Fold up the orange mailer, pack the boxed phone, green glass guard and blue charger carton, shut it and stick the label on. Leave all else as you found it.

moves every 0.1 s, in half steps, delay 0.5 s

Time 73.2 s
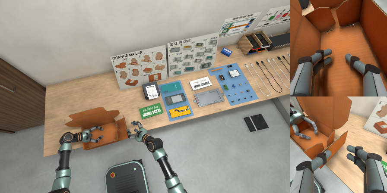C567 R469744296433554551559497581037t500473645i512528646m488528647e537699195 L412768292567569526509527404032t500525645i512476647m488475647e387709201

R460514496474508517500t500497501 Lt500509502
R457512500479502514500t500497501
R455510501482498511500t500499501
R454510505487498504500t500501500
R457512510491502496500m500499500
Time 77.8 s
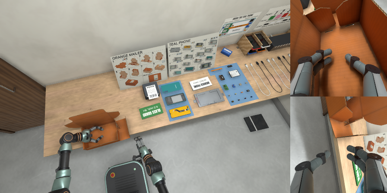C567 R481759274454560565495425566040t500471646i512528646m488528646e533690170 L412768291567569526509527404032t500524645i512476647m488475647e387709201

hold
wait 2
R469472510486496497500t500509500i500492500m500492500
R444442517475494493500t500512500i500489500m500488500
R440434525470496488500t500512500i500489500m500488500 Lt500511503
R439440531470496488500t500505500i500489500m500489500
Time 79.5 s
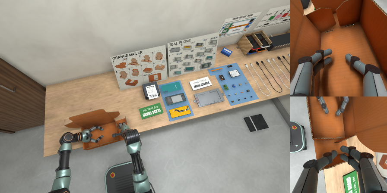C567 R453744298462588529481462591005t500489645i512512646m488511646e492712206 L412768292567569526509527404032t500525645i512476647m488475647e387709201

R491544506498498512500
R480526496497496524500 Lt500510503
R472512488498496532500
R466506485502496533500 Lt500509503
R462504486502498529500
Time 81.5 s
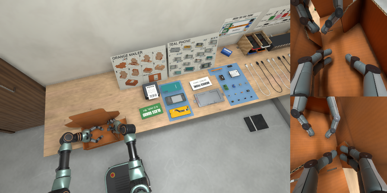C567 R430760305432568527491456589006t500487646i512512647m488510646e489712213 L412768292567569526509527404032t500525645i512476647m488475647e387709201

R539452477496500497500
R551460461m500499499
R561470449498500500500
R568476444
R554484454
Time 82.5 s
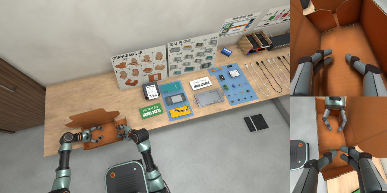C567 R455740287435573523488461591007t500487646i512511647m488511646e519708201 L412768292567569526509527404032t500524645i512476647m488475647e387709201

R539522479502520500500t500484500i500516500m500516500
R556530466505530503500i500515500m500515500
R561534461507534504500t500491500
R553544468507534504500
R536562481505532503500
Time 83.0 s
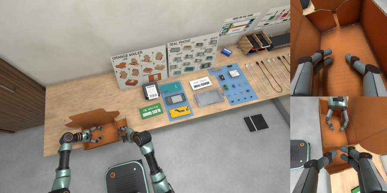C567 R456740286435573524490461592010t500486646i512513647m488513646e522707199 L412768292567569526509527404032t500525645i512476647m488475647e387709201

R522580492506530501500
R512592502506530501500
R503586515508528502500
R490562531514526501500
R482534539516522499500 Lt500510503
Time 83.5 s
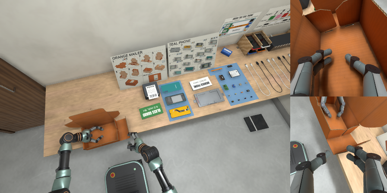C567 R471752277444569546519457588039t500471646i512528647m488527647e534695180 L412768291567569526509528404032t500524645i512476647m488475647e387709201

R480514541515518499500
R482504539512510500500
R486500532507502505500
R491498523500496510500
R497492516491490516500
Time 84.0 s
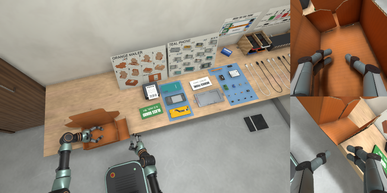C567 R471771283457562566540448575039t500471646i512528647m488528647e515701175 L412768292567569526509527404032t500524645i512476647m488475647e387709201

R498488510484486521500
R498484512480484520500
R495482515477484524500
R493482515477486526500
R493482517474490528500
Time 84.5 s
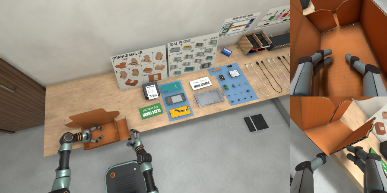C567 R468770290453556568545449573039t500471646i512528647m488528647e514704180 L412768292567569526509527404032t500524645i512476647m488475647e387709201

R487480522472494529500
R483480523468498526500t500503499 Lt500511503
R477482524466504520500
R473484523467508514500
R471486523471510513500
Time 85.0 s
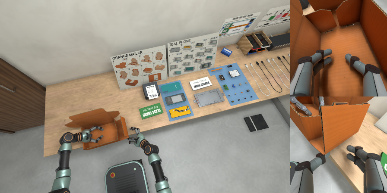C567 R467766292432555549544476587041t500469646i512528647m488528647e525704192 L412768292567569527509528404031t500524645i512476647m488475647e387709201

R469488522473510511500
R467490522472512509500t500499501
R466492520472512509500t500498501
R466496520469510510500
R468498518467508512500
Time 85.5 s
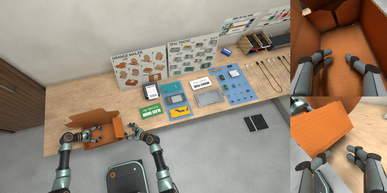C567 R461761297424553536549510587038t500473645i512528647m488528647e523707203 L412768292567569526509527404032t500524645i512476647m488475647e387709201

R475498515467504514500t500497500
R482496511471502515500 Lt500512503
R486492507479502514500
R491490506486502511500t500497501
R491488506491500506500
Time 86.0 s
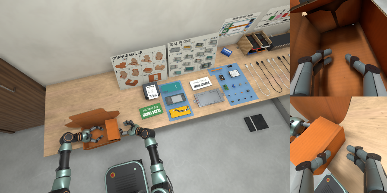C567 R452759302421555528554539575038t500473645i512528647m488528647e515709211 L412768292567569526509527404032t500524645i512476647m488475647e387709201

R487488506
R481490504
R481496502500500500500
R479498502
R479502502t500501500
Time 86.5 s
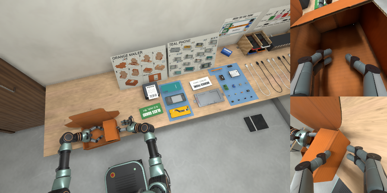C567 R449756304415550519549558565039t500472645i512528647m488528647e514709217 L412768292567569526509527404032t500525645i512476647m488475647e387709201

R481506502
R481510502
R481512502t500502499
R485510503
hold
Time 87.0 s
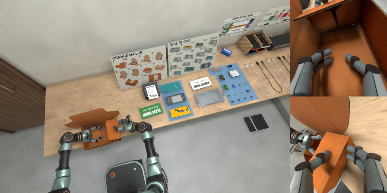C567 R445755304415549519549559565041t500469646i512528647m488528647e511710217 L412768292567569526509527404032t500525645i512476647m488475647e387709201

Rt500502500
hold
Rt500503500
hold
R498504502501504496500t500501500m500495500
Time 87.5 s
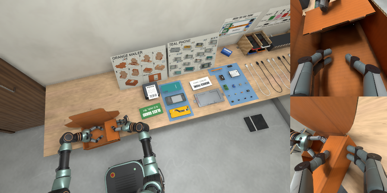C567 R441757304415549519549558565041t500470645i512528646m488528646e506711218 L412768292567569526509527404032t500525645i512476647m488475647e387709201

R493508503506510489500
R491512504509516484500m500495500
R491514504510518480500t500508498i500496499m500498499
R491516504511520478500
R491518504511524476500
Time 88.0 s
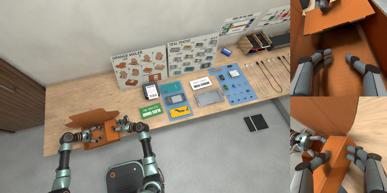C567 R441757304416550521550558565040t500470646i512528646m488527646e506711217 L412768292567569526509527404032t500525645i512476647m488475647e387709201

R493518507511524476500t500508499i500498500
R495514507511522478500i500498500m500498500
R497510505510518482500t500507499i500498500m500497500
R497506505509514487500t500508498i500496499m500495499 Lt500512502
R499504504506510491500t500509498i500495499m500495499
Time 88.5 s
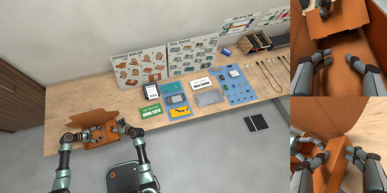C567 R439759305431561539569541559036t500471645i512525646m488523646e498712206 L412768292567569527509528404032t500524645i512476647m488475647e387709201

Rt500509498i500495499m500495499
Rt500510498i500495499m500495499
R499502504t500510497i500495499m500494499 L500502502500500500500t500511503
Rt500511497i500495499m500494499
R500500502t500511497i500494499m500493498
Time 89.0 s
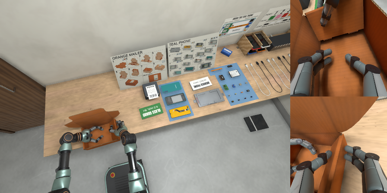C567 R439761305447566553582526550026t500477644i512521645m488520645e488711198 L412768292567569527510528404032t500525645i512476647m488475647e387709201

Rt500511497i500493499m500492498 L501506496t500506502
Rt500511496i500492498m500491497 Lt500505502
Rt500511496i500491498m500490498 Lt500504501
Rt500507498i500494499m500493499 Lt500503501
Rt500503500i500497500m500496500 L502514490502500502500t500502501
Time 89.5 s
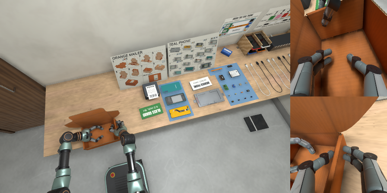C567 R439761306448566554583525550018t500482644i512517645m488517645e487711198 L412768293568569526510527404037t500529646i512476647m488475647e387709201

R499500496t500502500i500499500m500497500 L499524484503500507500
Rt500501500i500499500m500498500 L499526485t500502501
Rt500500499i500500499m500499500
Rt500500499i500501500 L495524495
Rm500499499 Lt500508502
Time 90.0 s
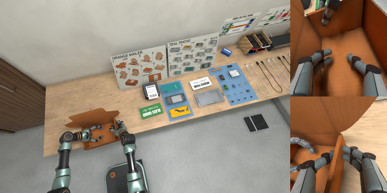C567 R439761306448566554583525550015t500483644i512516645m488516646e487711198 L412768292567569527509528404035t500528646i512476647m488475647e387709201

Rt500501500m500500499
Rt500501500i500501500 Lt500509502
Rm500499500
R500502502 Lt500510503
R500506502t500507498i500496499m500494499 Lt500511503
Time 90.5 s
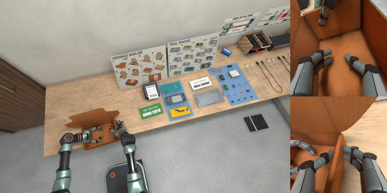C567 R439761305447566554583525550021t500480645i512519646m488518647e487711198 L412768291567570527509528404030t500522645i512476647m488475647e388709200

R499512504500500498500t500514495i500490497m500488496
R501518504501502496500t500521491i500484495m500483494 Lt500511503
R501520504m500485494 Lt500512503
R502524502499502496500t500519492m500486495
R505528503497502495500
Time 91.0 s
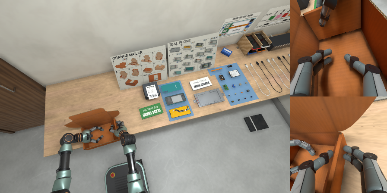C567 R439761305447566554583526550022t500479645i512519646m488518646e488711198 L412768291567569527509528405030t500523644i512476647m488475647e387709200

R507534504497502495500t500520491 L495522497499500504500t500513504
R509536504i500489496 Lt500514504
R511538504
R509536504495500495500 Lt500514503
R508532502495500497500 Lt500515503
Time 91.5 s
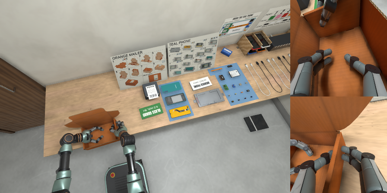C567 R440762306449566556584524548014t500482644i512513644m488513645e487710198 L412768291566569528510529405030t500523644i512476647m488475647e388709200

R508526502494500501500
R508520502495498503500
R508514502495498503500 Lt500515503
R508510502495500505500
R507506504495500507500 Lt500515503
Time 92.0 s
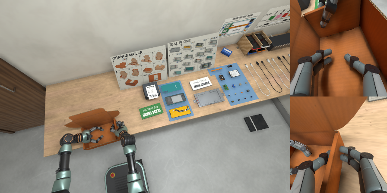C567 R440763306450565557585524547014t500478645i512509643m488510643e488711198 L412768291566569528510529405030t500523645i512476647m488475647e388709200

R507500504496500507500
R507494504496500507500
R507490504496500507500
R507488504499500506500
R507486504502500502500
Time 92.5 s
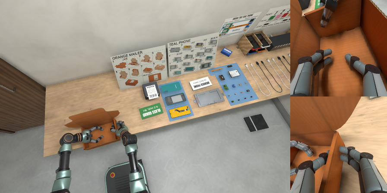C567 R440763306445564554583532547014t500478645i512509643m488510644e491711199 L412768291567569528510528405032t500524645i512476647m488475647e388709200

R505484503503500495500
R503484505506500491500 Lt500513503
R503484507506500489500m500488494
R503484507506500491500
hold
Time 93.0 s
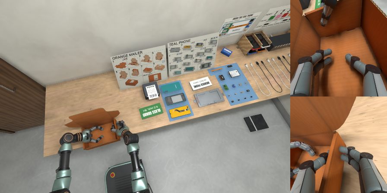C567 R441762306443563552581536546014t500479645i512509644m488512645e493711199 L412768292567569527510528405032t500525645i512476647m488475647e388709200

hold
hold
R505494505502500498500
R505504505503502496500 Lt500512503
R505510505503502496500
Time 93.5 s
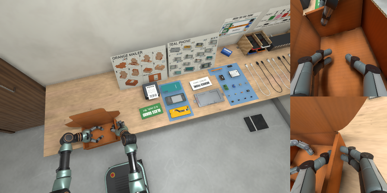C567 R441762306448566554584528547013t500480645i512511644m488511644e489711198 L412768292567569527510528405032t500525645i512476647m488475647e388709200

R507518504503500496500
R507526504501500494500
R507532504m500491497
R507532504
R508532502496500499500 Lt500515502
R508526502495500505500
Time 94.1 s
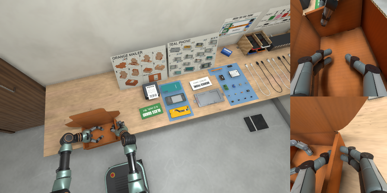C567 R441762306449566555585526546013t500480645i512510644m488510644e488711198 L412768291567569528510528405031t500524645i512476647m488475647e388709200

R508520502493498507500
R508514502492498509500 Lt500515503
R506508501494500511500 Lt500515503
R506504501496500511500
R505498503496500511500
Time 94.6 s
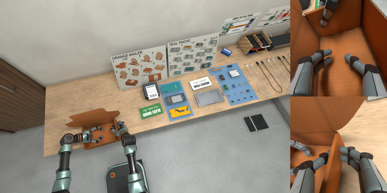C567 R441762306449564557585527546013t500478645i512508643m488509643e490711198 L412768291567569528510529405030t500523645i512476647m488475647e388709200

R505496503497500505500
R505494503500500498500
R504492503504500493500
R504492503504500489500
R504490503505500487500 Lt500514504
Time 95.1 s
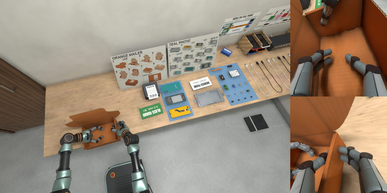C567 R441762306442561553581538545014t500477646i512508643m488510644e494711199 L412768292567569528510528405032t500525644i512476647m488475647e388709200

R505490503505500487500m500489496
R505492503504500493500 Lt500513504
Lt500513503
hold
hold
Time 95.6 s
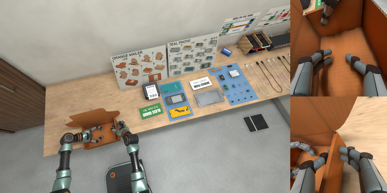C567 R441762306446564554583532545014t500479646i512509643m488511644e491711198 L412768292567569528510528405032t500525644i512476647m488475647e388709200

R502498502502496498500t500512496i500496498m500495498
R498502500503492496500t500501500i500499500m500499500 Lt500513502
R496508499500494498500t500498500i500501500m500501500
R492514498496496501500t500497500i500502500m500503500 Lt500513502
R490520498494496501500t500497499i500504500m500504500 Lt500513503
R490518500496498499500t500497500m500503500
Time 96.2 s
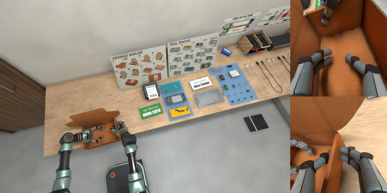C567 R441762306449566554584528546014t500479646i512510644m488510644e489711198 L412768292567569527510528405032t500525645i512476647m488475647e388709200

R492516500i500501500m500502500
R494514501498502498500
Rt500501499
hold
Rm500499499
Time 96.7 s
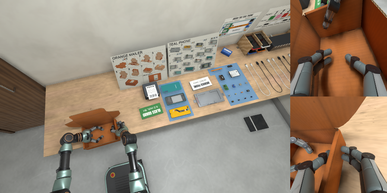C567 R440765305447567551583528549024t500474646i512515644m488515645e489711199 L412768292566570527510528405032t500524645i512476647m488475647e388709200

Ri500498499
Rt500504499i500502502m500501501
R497500504t500513497i500496500m500495500
R499500506502500498500t500520493i500489497m500488497
R503500507505502497500i500486495m500487495
R503500507505502497500t500512496i500490497m500490497
R505498507505502497500t500514495i500490496m500490496
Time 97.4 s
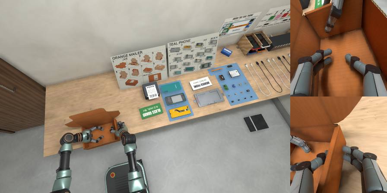C567 R440767305448568551583527548028t500472645i512517644m488517645e488711200 L412768292566569527510528405032t500524645i512476647m488475647e388709200

R505498507503504496500t500517494i500489496m500489496
R506498509505504497500t500519493i500489495
hold
R507496507504502499500i500491496
Rt500520492
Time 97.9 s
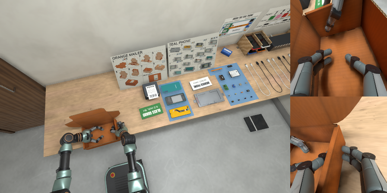C567 R440767305450568553584525548021t500476645i512514645m488514645e488711199 L412768292567569528510528405032t500524645i512476647m488475647e388709200

R508492510501500504500
R508488510498500508500
R508486510498502512500m500492497
R508482510499502514500
R509482508500500512500i500493497
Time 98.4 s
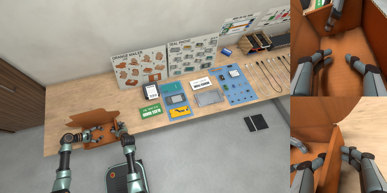C567 R440767305452567556586523546020t500475645i512512644m488512644e487711198 L412768292567569528510528405032t500524645i512476647m488475647e388709200

R507482507500500512500i500495498
R507482507499500514500
R507482507499500514500t500522492i500492498m500489496
R507484507498500510500
R505484507m500488495
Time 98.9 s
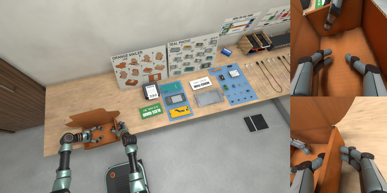C567 R441765305446565554583531545018t500475645i512510643m488512644e491711199 L412768292567569528510528405032t500524645i512476647m488475647e388709200

R505484507502500500500m500487495
R505484507505500493500
R503484507506500489500
R503486507506502489500
hold
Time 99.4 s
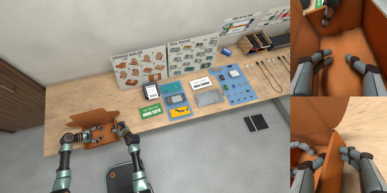C567 R441764306440561552580540545017t500477645i512509644m488513645e494711200 L412768292567569527510528405032t500524645i512476647m488475647e388709200

hold
hold
R498490498500486502500t500511496i500496498m500495498
R494490491497472505500t500501500i500499500m500500501 Lt500512503
R494490487494472511500t500497500i500500499m500500499
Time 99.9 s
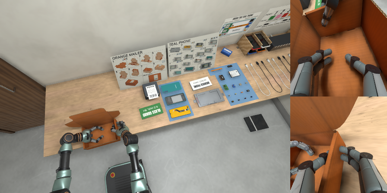C567 R441763306446564554583532545015t500478645i512509644m488511645e491711198 L412768292567569527510528405032t500524645i512476647m488475647e388709200

R497492485493478517500t500495501i500499499m500500499
R499492485490480520500t500494500i500499498m500500498
R500494488490480520500t500498500
R500496490493482517500t500501500i500496498
R499496494495486513500i500494498m500496498
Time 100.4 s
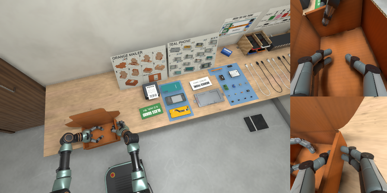C567 R441762304438564546576534555019t500479645i512514646m488515647e496711202 L412768292567570527510528404032t500525645i512476647m488475647e387709200

R499498496496492509500t500504499
Rt500504499i500491497m500494498
Ri500490497m500494498
R495498497t500505499m500493498
Ri500489496m500492498
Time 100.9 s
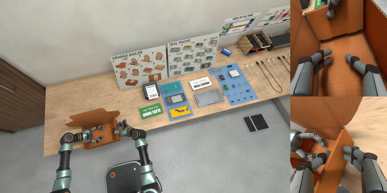C567 R442760301422555530560549563029t500473646i512519646m488520646e505711208 L412768292566570527510528404032t500524645i512476647m488475647e388709200

R492498498i500488496 L491524492
R490498500t500506499i500487496m500491498 L489524494 B498498500
R485498503t500506498i500487495 L486524497 B496497500
R483498505i500486495m500491497 L484524499 B495496500
R480498506t500507498i500486495 L480524500 B494495500
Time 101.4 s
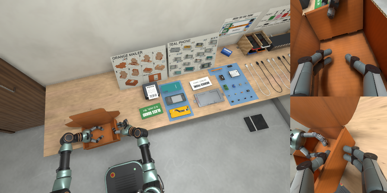C567 R442760301420553528557551564028t500474646i512519646m488519645e505711209 L412768292567570527510528404032t500524645i512476647m488475647e388709200

R476498508i500485495m500490497 L477524504 B493494500
R474496509i500485494m500490497 L475524505 B492493500
R471496511t500508498i500484494 L473524505 B491492500
R469498512m500489497 L470524508 B490492500
R469498514t500508497i500483493m500489496 L470524508 B489491500
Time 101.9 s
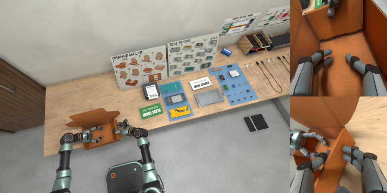C567 R442760301421554529558551564027t500474646i512518645m488518645e505711209 L412768292567570527510528404032t500524645i512476647m488475647e388709200

R467496514t500509497 L467524510 B489491500
R466496516i500483493m500489496 L467524510 B488490500
R464496515t500509497i500482493 L466524509 B488490500
R464496515t500510497m500488496 L466524509 B488490500
R464496515i500482493 L466524509 B488490500
